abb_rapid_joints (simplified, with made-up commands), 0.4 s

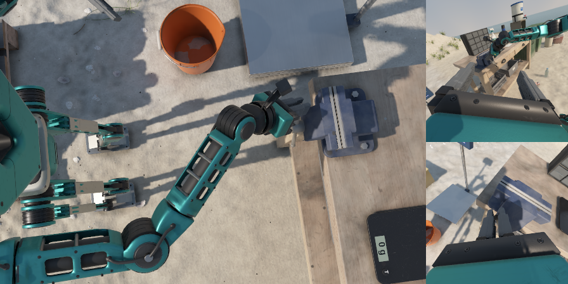R joints 71 7 -68 61 -151 54 14, 709 8 988, 78 20 -59, 50 -76 42, 12. L joints -15 32 40 134 108 -65 116, 363 262 1104, 65 -76 -7, -71 -57 -41, 94. Torso joints 212. Camera 484 -145 1831, 2 11 -99, 99 -13 0
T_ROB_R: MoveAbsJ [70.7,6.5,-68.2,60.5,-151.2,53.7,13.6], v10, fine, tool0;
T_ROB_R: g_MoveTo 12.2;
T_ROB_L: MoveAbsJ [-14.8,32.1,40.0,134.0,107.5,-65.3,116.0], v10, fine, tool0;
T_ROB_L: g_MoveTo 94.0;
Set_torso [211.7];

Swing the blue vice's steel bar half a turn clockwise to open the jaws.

T_ROB_R: MoveAbsJ [67.8,8.7,-62.1,64.0,-153.5,56.0,27.9], v80, fine, tool0;
T_ROB_R: g_MoveTo 0.0;
T_ROB_L: MoveAbsJ [-14.8,32.1,40.0,134.0,107.4,-65.3,116.1], v10, fine, tool0;
